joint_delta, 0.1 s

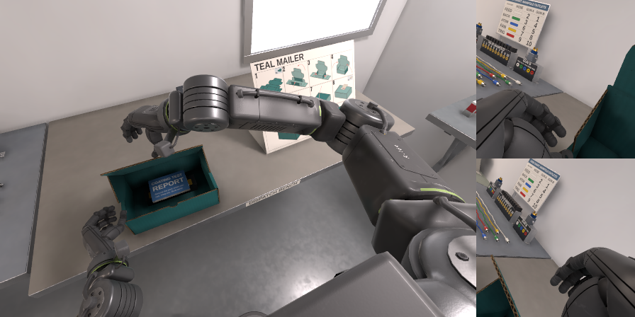R joints 71 36 -67 122 47 -62 50, 496 18 254, 19 31 -93, 76 56 34, 47, tips 12 10 104, 18 70 105, 3 69 105, -10 70 102, -23 72 92. L joints -3 32 -42 133 -47 -67 136, 453 125 117, 80 -46 -38, -54 -83 -15, 14, tips 14 -27 103, 18 -54 105, 3 -53 105, -10 -48 101, -23 -52 92. Torso joints 764. Base. Camera 125 -32 581, 60 -27 -76, -41 -91 0

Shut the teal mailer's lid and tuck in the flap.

R500499499499499500500501t501499500i500500500m500500500l500500500 L451567545548520515525503t499503501i499498500m500497500r500492501l500495500 B500500500
